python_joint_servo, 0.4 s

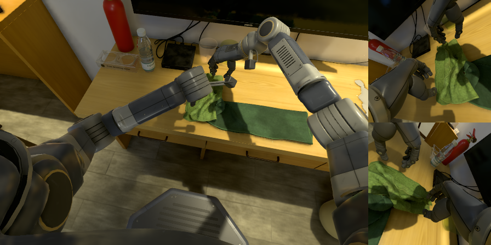R joints 9 69 -59 39 85 -67 -62, 644 -19 573, 7 2 -100, 20 98 4, 31, tips 15 24 124, 21 70 125, 4 70 125, -13 70 122, -28 72 109. L joints 20 44 -70 98 6 -99 70, 509 69 569, 2 0 -100, -95 -31 -2, 35, tips 14 -22 124, 21 -72 125, 4 -72 125, -12 -73 122, -28 -74 109. Torso joints 259. Camera 99 13 1104, 49 10 -87, 20 -98 0
right.servo_j([0.162, 1.198, -1.031, 0.681, 1.479, -1.166, -1.090])
right.gripper.move(0.031)
right.move_thumb(0.015, 0.024, 0.124)
right.move_index(0.021, 0.070, 0.125)
right.move_middle(0.004, 0.070, 0.125)
right.move_ring(-0.013, 0.070, 0.122)
right.move_little(-0.028, 0.072, 0.109)
left.servo_j([0.344, 0.776, -1.215, 1.702, 0.107, -1.719, 1.215])
left.gripper.move(0.035)
left.move_thumb(0.014, -0.022, 0.124)
left.move_index(0.021, -0.072, 0.125)
left.move_middle(0.004, -0.072, 0.125)
left.move_ring(-0.012, -0.073, 0.122)
left.move_little(-0.028, -0.074, 0.109)
torso.move(0.259)

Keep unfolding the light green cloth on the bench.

right.servo_j([-0.047, 1.270, -0.957, 0.268, 1.565, -1.152, -1.406])
right.move_index(0.021, 0.069, 0.125)
right.move_middle(0.004, 0.069, 0.125)
left.servo_j([0.181, 0.739, -1.190, 1.602, 0.011, -1.849, 1.483])
left.gripper.move(0.036)
left.move_thumb(0.015, -0.022, 0.124)
left.move_ring(-0.012, -0.072, 0.122)
